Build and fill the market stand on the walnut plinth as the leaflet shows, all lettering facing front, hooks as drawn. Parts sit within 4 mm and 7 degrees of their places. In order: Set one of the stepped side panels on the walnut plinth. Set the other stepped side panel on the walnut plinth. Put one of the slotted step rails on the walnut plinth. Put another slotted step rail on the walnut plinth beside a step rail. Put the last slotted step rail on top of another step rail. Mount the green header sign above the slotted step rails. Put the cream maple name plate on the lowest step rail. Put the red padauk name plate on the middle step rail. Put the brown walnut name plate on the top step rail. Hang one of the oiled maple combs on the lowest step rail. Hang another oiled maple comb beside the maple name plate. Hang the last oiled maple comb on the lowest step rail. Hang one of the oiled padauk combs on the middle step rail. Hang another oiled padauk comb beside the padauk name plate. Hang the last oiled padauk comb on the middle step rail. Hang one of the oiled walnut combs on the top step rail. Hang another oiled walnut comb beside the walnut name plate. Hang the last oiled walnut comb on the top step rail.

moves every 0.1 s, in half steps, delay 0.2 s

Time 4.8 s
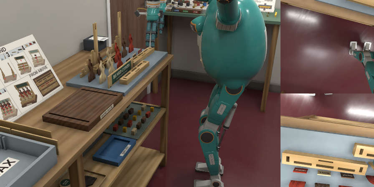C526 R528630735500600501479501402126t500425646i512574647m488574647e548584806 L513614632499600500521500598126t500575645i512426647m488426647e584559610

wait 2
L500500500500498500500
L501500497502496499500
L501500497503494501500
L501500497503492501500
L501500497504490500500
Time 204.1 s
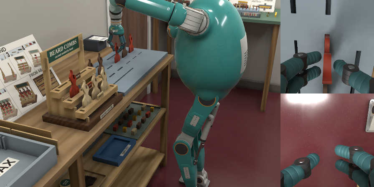C526 R617775790499600501462501408021t500480646i512518646m488518646e639649814 L464658732499600501408499540013t500516646i512486647m488485647e480573663

Lt500494500i500505500m500506500
Lt500495500i500505500m500505500
Lt500495498i500504498m500504498
Lt500487493i500510495m500510495
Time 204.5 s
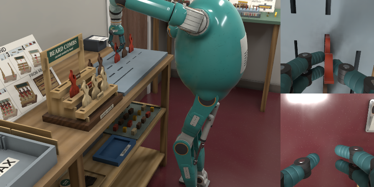C526 R617775790499600501462501408021t500480646i512518646m488518646e639649814 L464657732499600501408499540005t500512647i512490647m488490647e480573663

Lt500479488i500516492m500516492
Lt500477487i500518491m500518491
L500496500
L500484500
L498470496
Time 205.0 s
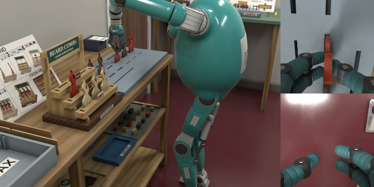C526 R617775790499600501462501408021t500480646i512518646m488518646e639649814 L464657732499600501408499540002t500510645i512491646m488491646e480573663

L497464477
L494464455498500501500e504468457
L487464427e507464432
L485464407499500503500
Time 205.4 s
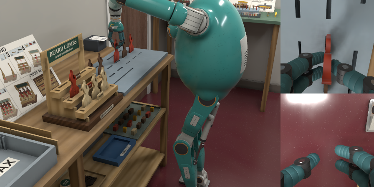C526 R617775790499600501462501408021t500480646i512518646m488518646e639649814 L463650727499600501408498540002t500510645i512491646m488491646e480568658

L486464398
L489468394499498503500
L490464396
L492462397499500503500
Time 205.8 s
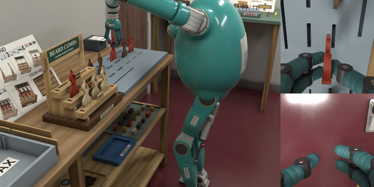C526 R617775790499600501462501408021t500480646i512518646m488518646e639649814 L460643705497600501408496539002t500510645i512491646m488491646e483562637

L498466395499500503500
L500466396499500503500
L502466395499500503500e550492412
L506466398e554500415
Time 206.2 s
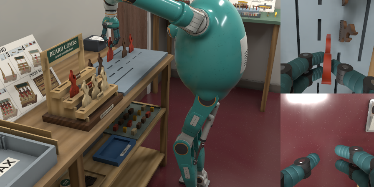C526 R617775790499600501462501408021t500480646i512518646m488518646e639649814 L459635682494600501408494539002t500510645i512491646m488491646e491560615

L510464398499500503500
L511466396497500503500
L511470396
L511470396499500503500
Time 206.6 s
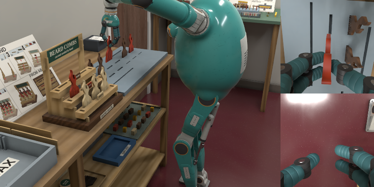C526 R617775790499600501462501408021t500480646i512518646m488518646e639649814 L461627660491600501408492539002t500510645i512491646m488491646e504562595

L504472394499500503500
L497478393497500503500
L486486393497498503500
L478494394499498503500
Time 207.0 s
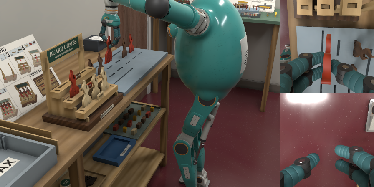C526 R617775790499600501462501408021t500480646i512518646m488518646e639649814 L462621636489599500409490539002t500510645i512491646m488491646e518570581

L470500396499500503500
L462506399497500503500
L453514402497500503500e511516489
L448520407500500504500
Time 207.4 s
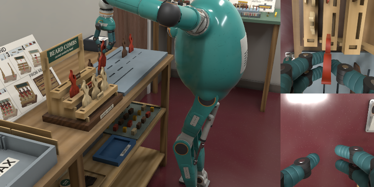C526 R617775790499600501462501408021t500480646i512518646m488518646e639649814 L455621613487599500409488539002t500510645i512491646m488491646e526575575

L448520416500500504500
L451524423
L465528452497500503500
L482532477
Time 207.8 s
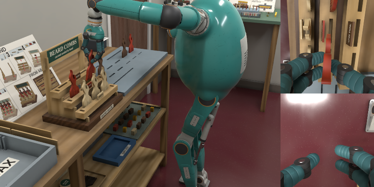C526 R617775790499600501462501408021t500480646i512518646m488518646e639649814 L444626594485599500409486539002t500510645i512491646m488491646e524575576

L493520494
hold
L501500502
hold
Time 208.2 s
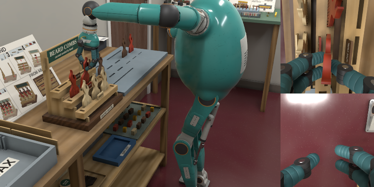C526 R616775790499600501462501408021t500480646i512518646m488518646e639649814 L442630591484599499409486539002t500510645i512491646m488491646e524575576

hold
hold
L501498502
hold
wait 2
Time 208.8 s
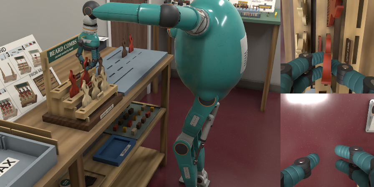C526 R617775790499600501462501408021t500480646i512518646m488518646e639649814 L442630591484599499409486539002t500510645i512491646m488491646e524575576

L498504501503500501500
L496510502
L500510500
L504506500501500502500
L506506498
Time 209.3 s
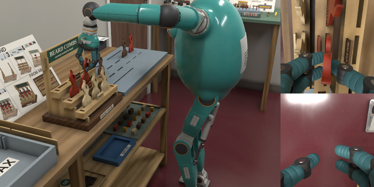C526 R617775790499600501462501408021t500480646i512518646m488518646e639649814 L441631591483599500409485539002t500510645i512491646m488491646e524576576

L504506498499500498500
L496506502499500492500
L485504506498500484500
L479504502500500478500
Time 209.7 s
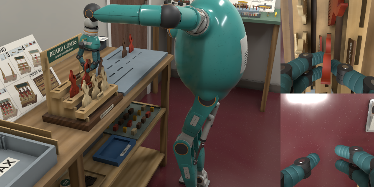C526 R617775790499600501462501408021t500480646i512518646m488518646e639649814 L442633591485599500409486539002t500510645i512491646m488491646e523575576

R500500500 L480504498504500479500
L488502496503500486500
hold
hold
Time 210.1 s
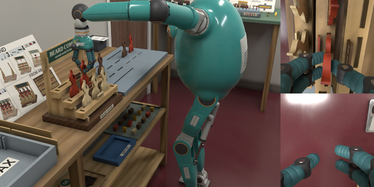C526 R616775790499600501462501408021t500480646i512518646m488518646e639649814 L438633591499600501408499539002t500510645i512491646m488491646e513572583

hold
hold
L497508499
L496516500498500496500
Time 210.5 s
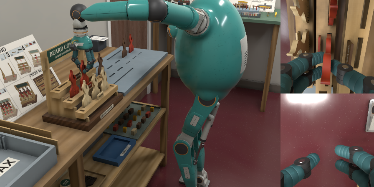C526 R617775790499600501462501408021t500480646i512518646m488518646e639649814 L438633591500600501408499539002t500510645i512491646m488491646e513572583

L496518502
L496516502498500496500t500484492i500514494m500514494
L498510501t500494498i500505498m500505498
Lt500501500i500499500m500499500
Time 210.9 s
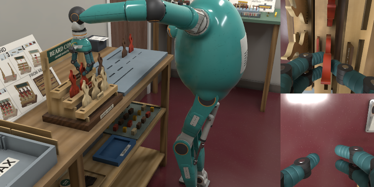C526 R617775790499600501462501408021t500480646i512518646m488518646e639649814 L438637591502600500408502539002t500510645i512490646m488491646e510572585

Lt500502500i500498500m500498500
Lt500503500i500497500m500497500
Lt500504500i500496500m500496500
Lt500505500i500495500m500495500
hold
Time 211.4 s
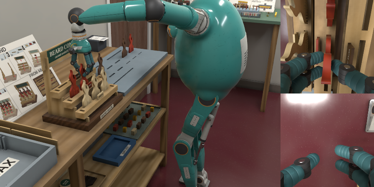C526 R617775790499600501462501408021t500480646i512518646m488518646e639649814 L438637592502600500408502539009t500513646i512488647m488488647e510572585

hold
Lt500501500
L500498500
L500482500
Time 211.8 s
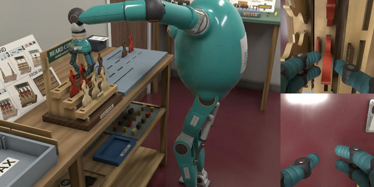C526 R617775790499600501462501408021t500480646i512518646m488518646e639649814 L438637591502600500408502539017t500517646i512483647m488483647e510572585

L500464500
L502446499
L503438503
L514442524
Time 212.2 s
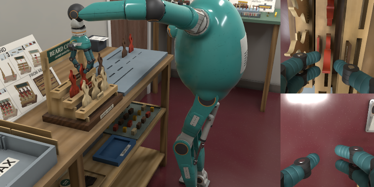C526 R617775790499600501462501408021t500480646i512518646m488518646e639649814 L438630591502600500408502539018t500518646i512483647m488483647e511571585

L529456549
L542470569
L550480583
L554484590
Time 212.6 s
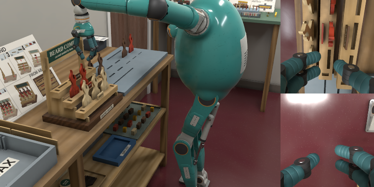C526 R617775790499600501462501408021t500480646i512518646m488518646e639649814 L443620601502600499408502539018t500518646i512483647m488483647e514570583

L553486593502500499500
L552488593
L548490595
L542494597e486478519
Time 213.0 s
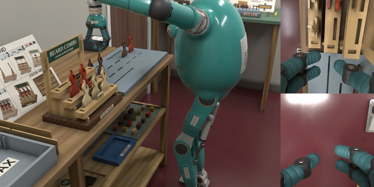C526 R617775790499600501462501408021t500480646i512518646m488518646e639649814 L455617621501600500408501539018t500518646i512483647m488483647e517570582

L537496600
L533498601
L529506601502500499500
L521510604e464466549
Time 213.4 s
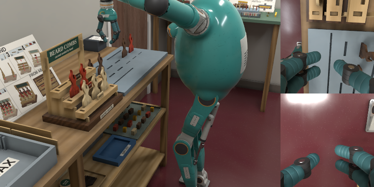C526 R617775790499600501462501408021t500480646i512518646m488518646e639649814 L464616642502600499408502539018t500518646i512483647m488483647e512564587

L515514604
L511514606
L506518604
L502520603
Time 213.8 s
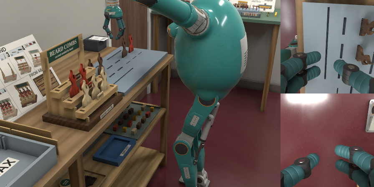C526 R617775790499600501462501408021t500480646i512518646m488518646e639649814 L468619666502600500408502539018t500518646i512483647m488483647e503557600

L502522603503500501500e460478586
L504522604e465482588
L504520604e468488589
L504520604e471494597
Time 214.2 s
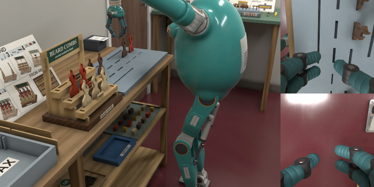C526 R617775790499600501462501408021t500480646i512518646m488518646e639649814 L469623688502600500408501539018t500518646i512483647m488483647e493553619

L503524602501500502500
L506520604
L510520604
L512520603
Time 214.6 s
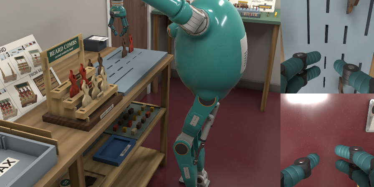C526 R617775790499600501462501408021t500480646i512518646m488518646e639649814 L470628711501600500408501539018t500518646i512483647m488483647e488553641

L515518604
L517520603
L519518603501502502500e513516599
L520518602
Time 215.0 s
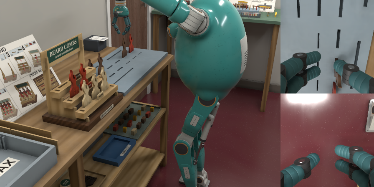C526 R617775790499600501462501408021t500480646i512518646m488518646e639649814 L473632734501600500408501539018t500518646i512483647m488483647e487557663

L524518600
L525516602503500503500
L525516602
L524516596
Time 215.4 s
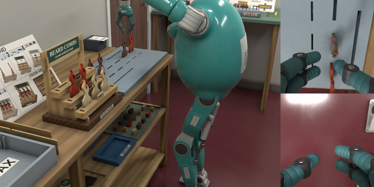C526 R617775790499600501462501408021t500480646i512518646m488518646e639649814 L478636757500600501408500540018t500518646i512483647m488483647e492563685

L522516586
L517512567501500502500
L509508544
L505502522
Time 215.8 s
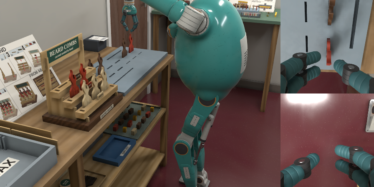C526 R617775790499600501462501408021t500480646i512518646m488518646e639649814 L483639775500600501408500539018t500518646i512483647m488483647e501573703

hold
hold
hold
hold
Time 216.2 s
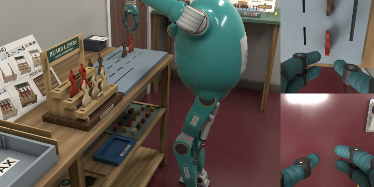C526 R617775790499600501462501408021t500480646i512518646m488518646e639649814 L484639778500600501408499539018t500518646i512483647m488483647e503575706

hold
L498502501
hold
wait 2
L500512500
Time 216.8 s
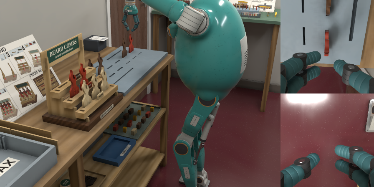C526 R617775790499600501462501408021t500480646i512518646m488518646e639649814 L484640778500600501408499539018t500518646i512483647m488483647e503575706

L499526498
L500540500
L500548500
L500554500
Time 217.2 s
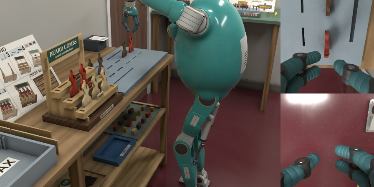C526 R617775790499600501462501408021t500480646i512518646m488518646e639649814 L484643778500600501408499539018t500518646i512483647m488483647e503577706

L500550500
L500540500500500500500
L500528500
L500516500
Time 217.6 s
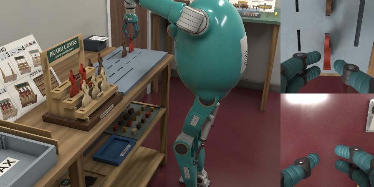C526 R617775790499600501462501408021t500480646i512518646m488518646e639649814 L484654778500600501408499539018t500518646i512483647m488483647e502583706

hold
hold
Lt500496500i500505500m500505500
Lt500495500
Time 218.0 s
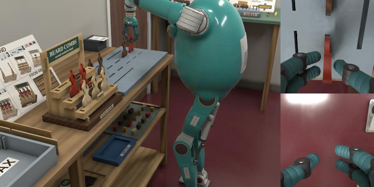C526 R617775790499600501462501408021t500480646i512518646m488518646e639649814 L484657778500600501408499539018t500518646i512483647m488483647e501584707

Lt500495500i500505500m500506500
Lt500495500i500506500m500506500
Lt500495500i500505500m500506500
Lt500499500i500506500m500501500
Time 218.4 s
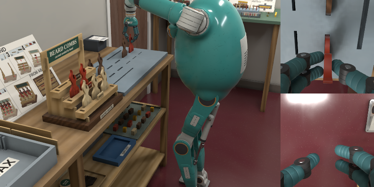C526 R617775790499600501462501408021t500480646i512518646m488518646e639649814 L484657778500600501408499539007t500512646i512489647m488489647e501584707

Lt500491496i500506497m500507497
Lt500483491i500512493m500513493
L500498500t500476487i500517491m500518491
L500484500
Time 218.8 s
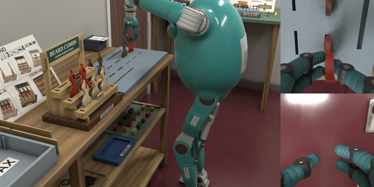C526 R617775790499600501462501408021t500480646i512518646m488518646e639649814 L484657778500600501408499539003t500511646i512491647m488491647e501584707

L499468498
L503458481
L505452459
L507446434
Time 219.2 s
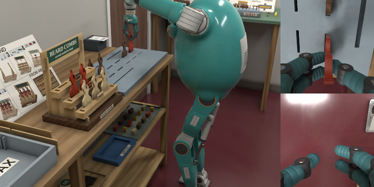C526 R617775790499600501462501408021t500480646i512518646m488518646e639649814 L484651777500600501408499539002t500510645i512491646m488491646e500579704

L511442417498500501500e473414418
L515438410499500503500
L514438408
L510442405
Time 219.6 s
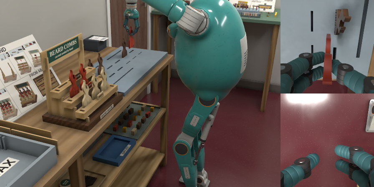C526 R616775790499600501462501408021t500480646i512518646m488518646e639649814 L486639760498600501408497540002t500510645i512491646m488491646e494561688

L508444404498500501500
L503448402
L497454399498498501500
L492464397498498501500
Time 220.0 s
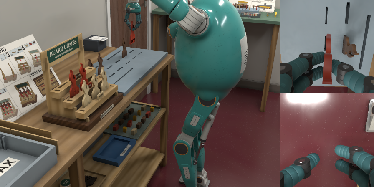C526 R617775790499600501462501408021t500480646i512518646m488518646e639649814 L488627739496600502408496540002t500510645i512491646m488491646e492549666

L487470395496500502500e508478399
L482478393496500502500e511486400
L477484393499500503500e511498396
L471496393499500503500e510510398
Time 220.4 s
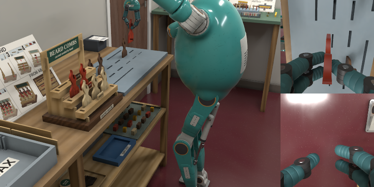C526 R616775790498600502462501408021t500480646i512518646m488518646e639649814 L485620716494600501408495539002t500510645i512491646m488491646e494544643

L467498395499500503500e516514403
L465502395497500503500
L466502397
L466504397499500503500
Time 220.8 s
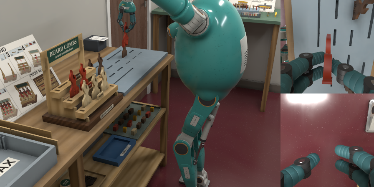C526 R616775790499600501462501408021t500480646i512518646m488518646e639649814 L478619693492600501408492539002t500510645i512491646m488491646e497547620

L466504397499500503500
L465504395
L465504395497500503500e541536427
L465504395e543536432
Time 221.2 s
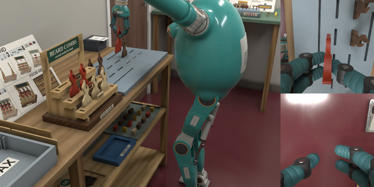C526 R617775790499600501462501408021t500480646i512518646m488518646e639649814 L470620670491600501408491539002t500510645i512491646m488491646e503556600

L464502398500500504500e544540439
L464506396e544542443
L466504397499498503500
L465502395497498503500
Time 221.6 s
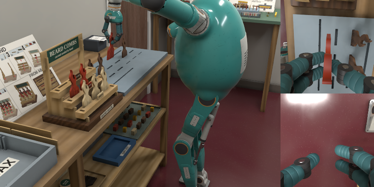C526 R617775790499600501462501408021t500480646i512518646m488518646e639649814 L462621647488599500409489539002t500510645i512491646m488491646e513565586

L465504395497500503500
L464504398500500504500
L465506400
L470518413497500503500
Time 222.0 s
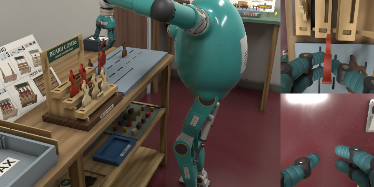C526 R617775790499600501462501408021t500480646i512518646m488518646e639649814 L454622624486599500409487539002t500510645i512491646m488491646e521573578

L477528434
L487534464
L495532489
L500520500
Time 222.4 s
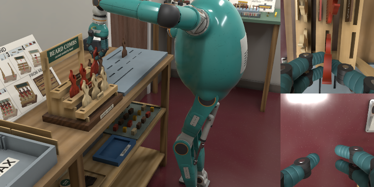C526 R617775790499600501462501408021t500480646i512518646m488518646e639649814 L449627609484599499409486539002t500510645i512491646m488491646e524575576

hold
hold
hold
hold
hold
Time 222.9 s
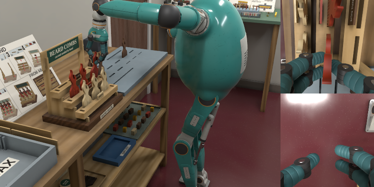C526 R617775790499600501462501408021t500480646i512518646m488518646e639649814 L449630609484599499409486539002t500510645i512491646m488491646e525576576

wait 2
L499502503503500503500
L499506503
L502508499503500501500
L504508498
L506506498
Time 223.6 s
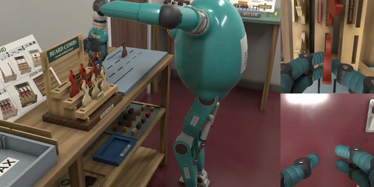C526 R617775790499600501462501408021t500480646i512518646m488518646e639649814 L449631609483599501409484538002t500510645i512491646m488491646e525576575

L504506498
L496504502497500493500
L487504505496500484500
L479506502500502478500
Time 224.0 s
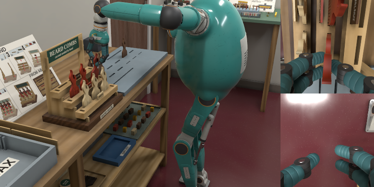C526 R617775790499600501462501408021t500480646i512518646m488518646e639649814 L450632609485599500409486539002t500510645i512491646m488491646e525576575

L477506497506502478500
L486502497505500487500
hold
hold
